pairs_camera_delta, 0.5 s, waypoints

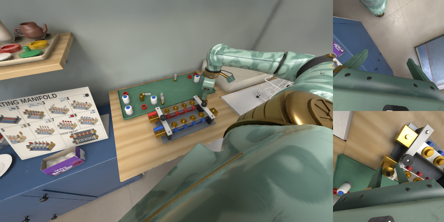R 208 -86 613, 1 65 76, -39 70 -60, 37. L -446 394 44, -1 64 76, -31 73 -61, 110. Base. Head -42 50. Camera 1410, 0 -64 -77

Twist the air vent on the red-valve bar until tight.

R: position x=+1 y=-1 z=+0 rotation rx=-1.2 ry=-45.0 rz=-52.2 | L: position x=+0 y=+0 z=+0 | base forward=+0 left=+0 turn_left=+0.0 | head pan=+0.7 tilt=-0.3
